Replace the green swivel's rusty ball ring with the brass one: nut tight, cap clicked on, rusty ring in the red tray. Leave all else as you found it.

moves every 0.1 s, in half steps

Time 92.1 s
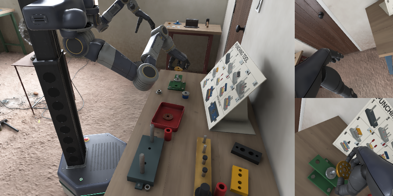C533 R545620511500600500600500496027t517518607i516575608m506546562r490543556l478542551e499593439 L496588599500600500401500484096t515512623i521394624m504394625r487393622l472396602e416584624

R501544514
R497526501
R497510496
hold
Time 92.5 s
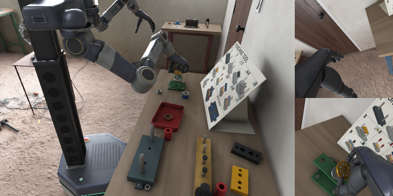C533 R545625512500600500600500498027t517518607i516575608m506546562r490543556l478542551e497597440 L496588598500600500401500484096t515512623i521394624m504394625r487393622l472396602e416584624

hold
Rt499512497i502487495
hold
R498500495
hold
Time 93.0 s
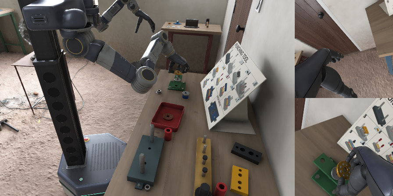C533 R546626512500600500600500498027t516518607i516575607m506546562r490543556l478542551e497597439 L496588599500600500401500484096t515512623i521394624m504394625r487393622l472396602e416584624

hold
hold
R498502499
R498506499
R498508499
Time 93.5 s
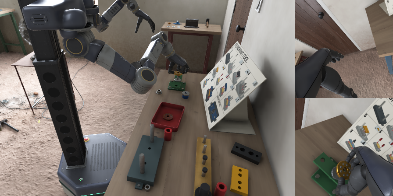C533 R545627512500600500600500498027t516519607i516575607m506546562r490543556l478542551e497597439 L496588599500600500401500484096t515512623i521394624m504394625r487393622l472396602e416584624

R499506497
R499506497
R497508496
R497514496
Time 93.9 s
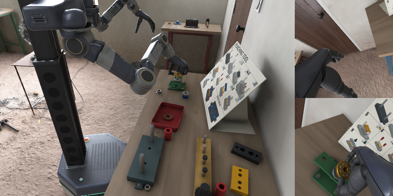C533 R546629512500600500600500498027t516519607i516575607m506546562r490543556l478542551e496598439 L496588599500600500401500484096t515512623i521394624m504394625r487393622l472396602e416584624

R498520499
R498522499
R498520499e497502496
R499516497
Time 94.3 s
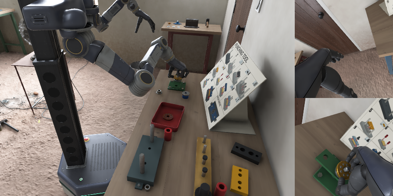C533 R546634512500600500600500498027t516519607i516575607m506546562r490543556l478542551e495600439 L496588599500600500401500484096t515512623i521394624m504394625r487393622l472396602e416584624

R499510497500500500500t501509499i502490497
Rt500503499i500496499
R496502498t500499500i500501500
Rt499498500i500502500
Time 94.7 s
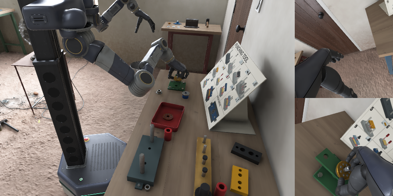C533 R546635512500600500600500498029t516518607i516576608m506546562r490543556l478542551e495600438 L496588598500600500401500484096t515512623i521394624m504394625r487393622l472396602e415584624

Rt499497502i499503501
Rt499497502i499504503
Rt499497503i499503503
R496498500
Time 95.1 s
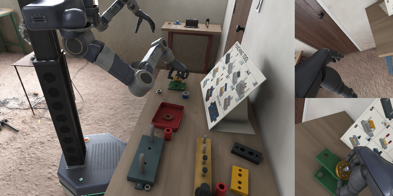C533 R546635512500600500600500498035t515514610i515581610m506546562r490543556l478542551e495600438 L496588599500600500401500484096t515512623i521394624m504394625r487393622l472396602e416584624

R496482500
R498464499
R499456497i500500501m500499504r500499502l500499501
R499458493t502504496i501496497m500498512r500497510l501497509
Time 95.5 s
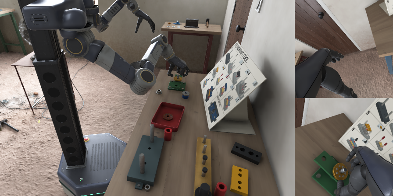C533 R546628512500600500600500498035t514513611i515581611m506545563r490543556l478542551e496598439 L496588599500600500401500484096t515512623i521394624m504394625r487393622l472396602e415584624

R506468467t501503499i501496499l501497508
R517478439t501502497i501498497r500499507e495494454
R521488418t500502500i500497499m500500501r500500502e485500438
R525498407t500507499i501493498m500500497r500501498l500501498e474506434
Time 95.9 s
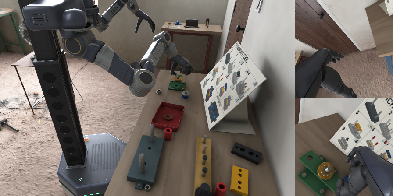C533 R549623500500600500600500498029t516516608i516577608m506544574r490540566l479539559e495597430 L496588599500600500401500484096t515512623i521394624m504394625r487393622l472396602e416584624

R524516408t500503499i500498499m500500501r501500500l501500500e465516438
R521532418t501498499i500503500m500500501r500500501l500500501e461522445
R514548444t500496499m500500502e465524463
R507552470
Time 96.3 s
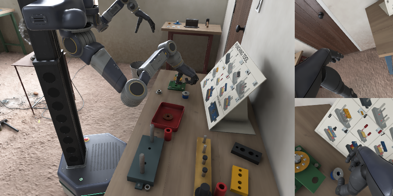C533 R553630483500600500600500498028t516517607i516577608m506543574r490540566l478539560e487601419 L496588598500600500401500484096t515512623i521394624m504394625r487393622l472396602e415584624

R502534488
hold
R498498499
hold
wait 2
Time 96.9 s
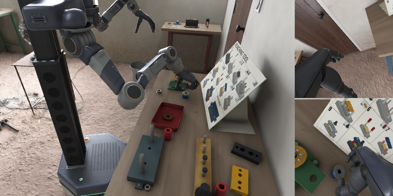C533 R554634482500600500600500498029t516516607i516577608m506543574r490540566l478539560e485603418 L496588598500600500401500484096t515512623i521394624m504394625r487393622l472396602e415584624

hold
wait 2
R499514502
R499528502
R498528499
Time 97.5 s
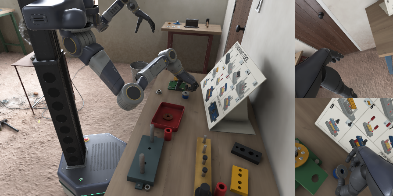C533 R554638482500600500600500498029t516516607i516577608m506543574r490540566l478539560e484604419 L496588599500600500401500484096t515512623i521394624m504394625r487393622l472396602e415584624

R497520496
R499516497
R498514499
R498508499
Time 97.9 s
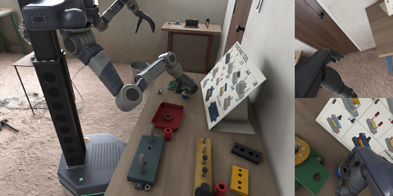C533 R554642482500600500600500498029t516516607i516577608m506543574r490540566l478539560e483606419 L496588598500600500401500484096t515512623i521394624m504394625r487393622l472396602e415584624

hold
hold
Rt500504500i500496500
Rt501505500i501495500
Ri501495500
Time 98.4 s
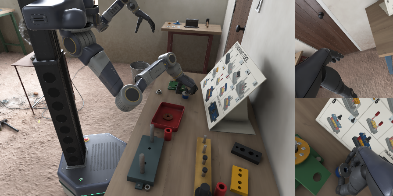C533 R554642482500600500600500498023t516520607i517573608m506543574r490540566l478539560e482606419 L496588599500600500401500484096t515512623i521394624m504394625r487393622l472396602e415584624

Rt501503500i501495500
Ri500495500
Rt500501499i500497498m500500499r500500499l501500499
Rt500506498i501493497m500500497r500500497l501500497
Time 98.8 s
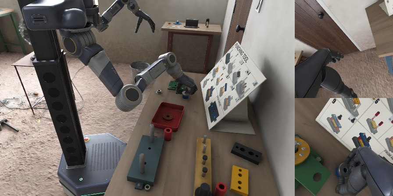C533 R554642482500600500600500498021t517521607i517570608m506543574r490540566l479539559e482606419 L496588599500600500401500484096t515512623i521394624m504394625r487393622l472396602e416584624

Rt500510497i501491496
Rm500500497r500500497l501500497
Rt501511497i502489496m500500497r500500497l501500497
Rt501511497m500500497
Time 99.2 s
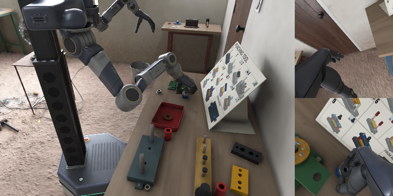C533 R554642482500600500600500498019t517522606i517570607m506544570r490540561l479539555e482606419 L496588599500600500401500484096t515512623i521394624m504394625r487393622l472396602e416584624

Rm500500497r500500497l500500498
Rm500500497l500500498
R498498499m500500497r500501497l500500498
R498490499
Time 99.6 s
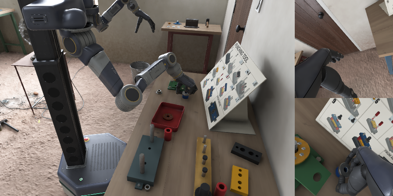C533 R554642482500600500600500498019t517523606i517570607m506544566r490541558l479539553e482606419 L496588598500600500401500484096t515512623i521394624m504394625r487393622l472396602e416584624

R498480499m500500497r500501498l500501499
R497458501
R494438506e527470501
R491426520m500501499r500501499l500501499
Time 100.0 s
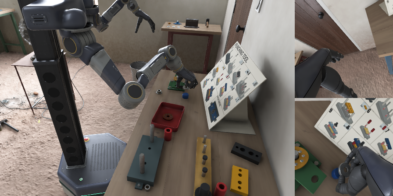C533 R553634483500600500600500498019t517523606i517570607m506544563r490541557l478540552e485603419 L496588598500600500401500484096t515512623i521394624m504394625r487393622l472396602e416584624

R487424536
R482442559
R478464575r499501499l500501500e538474552
R475484582e533480558
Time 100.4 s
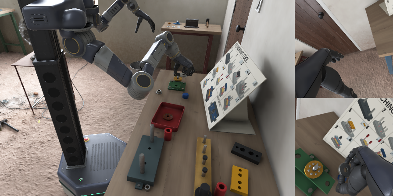C533 R550621498500600500600500498020t517523606i517570607m506545563r490542556l478542551e494596427 L496588599500600500401500484096t515512623i521394624m504394625r487393622l472396602e416584624

R476498580e524488561
R479512570e517496554
R482520551
R489522526
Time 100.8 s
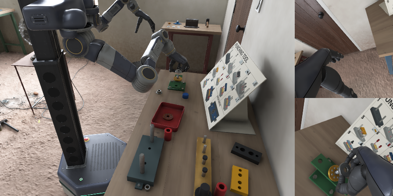C533 R546624512500600500600500498020t517523606i517570607m506545563r489543556l478542551e498595439 L496588599500600500401500484096t515512623i521394624m504394625r487393622l472396602e416584624

R496518507
R499510497
hold
hold
hold
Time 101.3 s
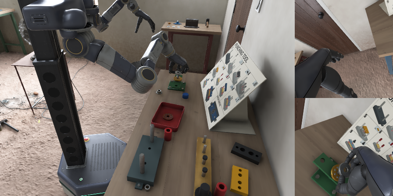C533 R546626512500600500600500498020t517523606i517570607m506545563r489543556l478542551e497596439 L496588599500600500401500484096t515512623i521394624m504394625r487393622l472396602e416584624

R498502499
R498504499
R499506497
R497506496
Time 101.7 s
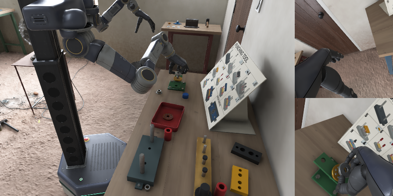C533 R546627512500600500600500498020t517523606i517570607m506545563r489543556l478542551e497597439 L496588599500600500401500484096t515512623i521394624m504394625r487393622l472396602e416584624

R497506496
R499506497
R499506497
R499508497
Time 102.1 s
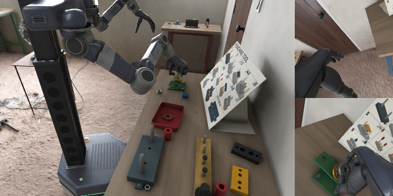C533 R546629512500600500600500498020t517523606i517570607m506545563r489543556l478542551e496598439 L496588599500600500401500484096t515512623i521394624m504394625r487393622l472396602e416584624

R498514499
R498520499
R496518498
R497510496t500508498i501491498
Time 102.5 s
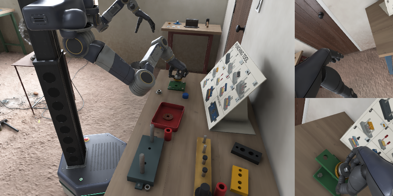C533 R546633512500600500600500498020t517523606i517570607m506545563r489543556l478542551e495600439 L496588599500600500401500484096t515512623i521394624m504394625r487393622l472396602e416584624

Rt500503499i500497499
Rt500499500i500501500
Rt500498500i500502500
Rt499496500i500503500
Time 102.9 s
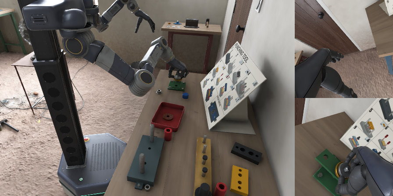C533 R546633512500600500600500498023t517521607i517572607m506545563r489543556l478542551e495600439 L496588599500600500401500484096t515512623i521394624m504394625r487393622l472396602e416584624

Rt499496500i500504500
R499498497t498493502i499507501m500499505r500500503l501498503
Rt500496501i499507501m500498507r500499504l500499503
Rm500498507r501498507l500499504
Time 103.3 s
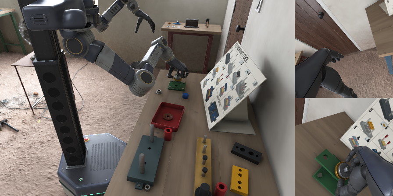C533 R546633512500600500600500498032t515515608i516579608m506543568r490542559l478541554e495600439 L496588599500600500401500484096t515512623i521394624m504394625r487393622l472396602e416584624

R498496499i500501500m500500506r500499504
R498484499i500499500m500500503r500501503
R498472499t500501500m500501503r500500502l500500502
R498464499m500501502r500500502
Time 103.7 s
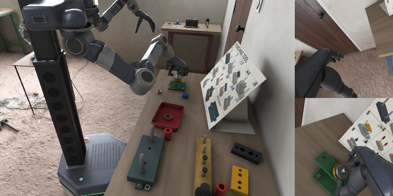C533 R546629512500600500600500497031t516515608i516579608m506543573r490541564l478540557e496599439 L496588599500600500401500484096t515512623i521394624m504394625r487393622l472396602e416584624

R493464496t500503499i500495500r500499503l501499503e512480499
R475472482500498500500t500504499r500499502
R457482466t500504499l501499502
R439490454500496500500t501505499i501495499
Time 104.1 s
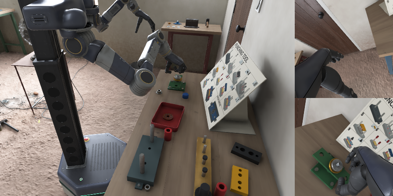C533 R539624507501600500600499499025t516519607i516574608m506544574r490540566l479539559e496598436 L496588599500600500401500484096t515512623i521394624m504394625r487393622l472396602e416584624

R430496449
R428506448499498502500e466524453
R430516449499496502500t500502500i500499500e463524451
R439536456e452534454
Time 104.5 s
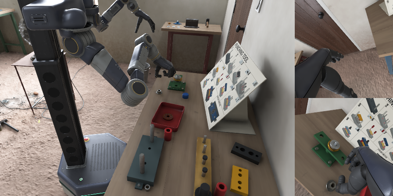C533 R525625498501600500600499501020t517523606i517571607m506544574r490540566l479539560e488604425 L496588599500600500401500484096t515512623i521394624m504394625r487393622l472396602e415584624

R453554466499498502500e446538460
R470558480500496500500t500499500i500497500r500500499e452530470
R485552490500496500500t500501500i500499500e466520479
R494530494t500502499i500497499l500500499
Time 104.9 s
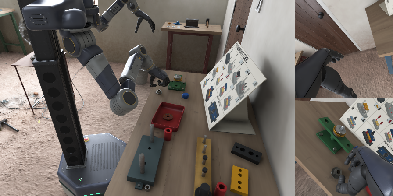C533 R518638493500600500600500504018t517524606i517569607m506544574r490540566l479539560e478610418 L496588598500600500401500484096t515512623i521394624m504394625r487393622l472396602e416584624

Rt500501500i500501500l501500500
R498500499l501500500
Rt500499501r500500501l500500501
R498500499500502500500
R498506499500508500500
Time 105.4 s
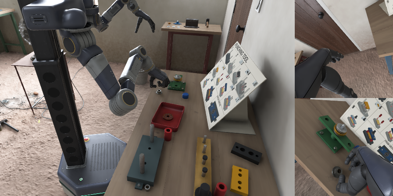C533 R518638493500600500600500503018t517524606i517570607m506544574r490540566l479539560e477611418 L496588599500600500401500484096t515512623i521394624m504394625r487393622l472396602e416584624

R498514499500516500500
R499518497500520500500
R499518497500518500500
R498516499500512500500
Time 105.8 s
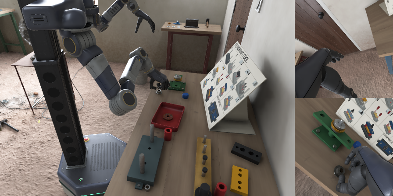C533 R518642493500600500600500492018t517524607i517570607m506544574r490540566l479539560e476613421 L496588599500600500401500484096t515512623i521394624m504394625r487393622l472396602e416584624

R498514499t501504500i501496501
R498514499t501505500
R499514497i500495500
R499510497i500494500
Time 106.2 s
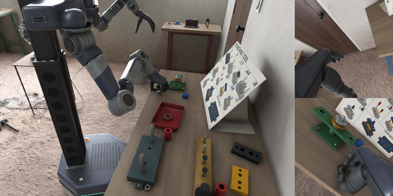C533 R518645493500600500599500488012t517528607i518566608m506544574r490540566l479539560e475615422 L496588599500600500401500484096t515512623i521394624m504394625r487393622l472396602e416584624

Rt500502500i500495500
R498500499t500501500i500499500
Rt500504498i501495497m500500499r500500498l500500499
Rt501510495i502489494m500500497r500500497l501500497
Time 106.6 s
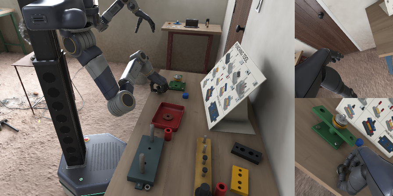C533 R518646493500600500599500488009t517529606i518563608m506544574r490540566l478539560e475615422 L496588599500600500401500484096t515512623i521394624m504394625r487393622l472396602e416584624

Rt501515493i503484491r500500497
Rm500500497r500500497l501501497
R498492499t502517492i504483491m500500497r500500497l501500497
R499482497500498500500m500500497r500500497l500500498
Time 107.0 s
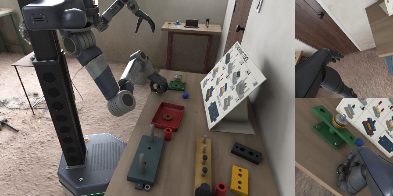C533 R518645493500600500599500488008t518530607i518562608m506544570r490540562l479540556e475615422 L496588599500600500401500484096t515512623i521394624m504394625r487393622l472396602e416584624

R499466497500484500500m500500497r500500497l500500498e514482487
R500450500500470500500t501517491m500500497r500500497l500500498e519472476
R504438502501466498500e524466476
R509432505501464498500m500500497r500501498l500501498
